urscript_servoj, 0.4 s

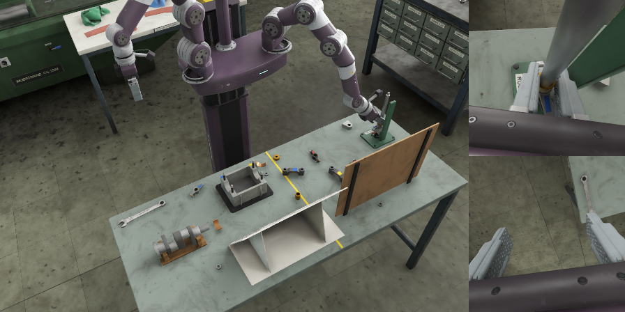R joints 79 -2 4 125 0 53 19, 112 -455 502, 0 0 -100, 99 -14 0, 94. L joints 32 58 65 39 -122 35 -22, 415 541 112, 20 70 -69, 96 -28 0, 22. Torso joints 922. Base. Camera 1342 -598 1364, -63 26 -73, 45 89 -7
servoj([1.3753, -0.0342, 0.0678, 2.1827, -0.0036, 0.9283, 0.3354]) # right
rq_move(0) # right
servoj([0.5636, 1.0168, 1.1321, 0.6742, -2.1245, 0.6053, -0.3789]) # left
rq_move(196) # left
set_torso([0.922])
set_base([0.000, 0.000, 0.0000])

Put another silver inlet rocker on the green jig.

servoj([1.3756, -0.0343, 0.0674, 2.1822, -0.0036, 0.9291, 0.3351]) # right
servoj([0.5633, 1.0156, 1.1387, 0.6732, -2.1298, 0.6086, -0.3722]) # left
rq_move(155) # left
set_base([0.000, 0.000, -0.0001])
